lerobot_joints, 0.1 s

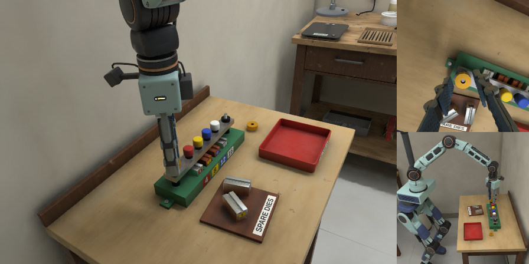R joints -27 50 -24 77 22 58 122, 611 122 97, -1 0 -100, 82 -57 -1, 40. Torso joints 353. Base. Camera 200 350 465, 67 -48 -56, -62 -78 -7
{"j1.pos": -26.5, "j2.pos": 49.6, "j3.pos": -24.3, "j4.pos": 77.3, "j5.pos": 22.0, "j6.pos": 58.1, "j7.pos": 122.4, "grip.pos": 29, "t1.pos": 353.3, "forward.pos": 0.0, "left.pos": 0.0, "turn_left.pos": 0.0}

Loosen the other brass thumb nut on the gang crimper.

{"j1.pos": -30.2, "j2.pos": 51.0, "j3.pos": -30.8, "j4.pos": 77.5, "j5.pos": 28.1, "j6.pos": 59.3, "j7.pos": 148.7, "grip.pos": 29, "t1.pos": 353.3, "forward.pos": -0.2, "left.pos": 0.0, "turn_left.pos": 0.0}
